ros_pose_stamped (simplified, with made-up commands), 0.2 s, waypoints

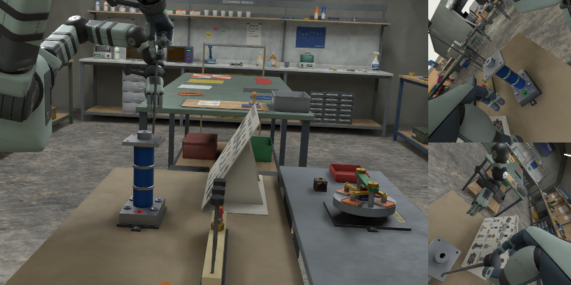R 393 -38 444, 1 -1 -100, 51 86 -1, 11, tips 13 23 104, 13 56 105, 5 38 53, -9 36 47. L 406 226 252, 0 0 -100, 0 100 0, 52, tips 12 -7 105, 20 -71 105, 5 -71 105, -9 -34 55. Base. Camera 264 -1320 502, 21 95 -21, 98 -21 4
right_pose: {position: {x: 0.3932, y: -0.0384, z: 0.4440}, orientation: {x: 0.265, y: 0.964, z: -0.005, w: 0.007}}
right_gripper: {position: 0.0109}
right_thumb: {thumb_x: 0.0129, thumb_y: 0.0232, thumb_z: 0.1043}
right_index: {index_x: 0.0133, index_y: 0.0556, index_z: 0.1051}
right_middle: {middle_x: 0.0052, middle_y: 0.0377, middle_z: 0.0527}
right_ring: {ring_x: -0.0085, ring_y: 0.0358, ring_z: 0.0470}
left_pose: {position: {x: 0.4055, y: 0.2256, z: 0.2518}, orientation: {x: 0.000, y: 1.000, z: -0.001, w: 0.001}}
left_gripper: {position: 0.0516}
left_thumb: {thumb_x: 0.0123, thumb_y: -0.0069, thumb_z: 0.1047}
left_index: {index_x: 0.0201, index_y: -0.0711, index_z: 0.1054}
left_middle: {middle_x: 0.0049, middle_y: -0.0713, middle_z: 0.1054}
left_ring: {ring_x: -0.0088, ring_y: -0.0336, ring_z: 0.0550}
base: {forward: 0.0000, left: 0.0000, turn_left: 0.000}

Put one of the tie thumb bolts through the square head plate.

right_pose: {position: {x: 0.3929, y: -0.0381, z: 0.4334}, orientation: {x: 0.259, y: 0.966, z: -0.005, w: 0.006}}
right_gripper: {position: 0.0000}
right_thumb: {thumb_x: 0.0142, thumb_y: 0.0376, thumb_z: 0.0999}
right_index: {index_x: 0.0152, index_y: 0.0418, index_z: 0.1008}
right_middle: {middle_x: 0.0052, middle_y: 0.0377, middle_z: 0.0526}
right_ring: {ring_x: -0.0085, ring_y: 0.0358, ring_z: 0.0469}
left_pose: {position: {x: 0.4064, y: 0.2254, z: 0.2513}, orientation: {x: 0.000, y: 1.000, z: 0.000, w: 0.000}}
left_gripper: {position: 0.0520}
left_thumb: {thumb_x: 0.0125, thumb_y: -0.0065, thumb_z: 0.1047}
left_index: {index_x: 0.0200, index_y: -0.0716, index_z: 0.1054}
left_middle: {middle_x: 0.0049, middle_y: -0.0721, middle_z: 0.1054}
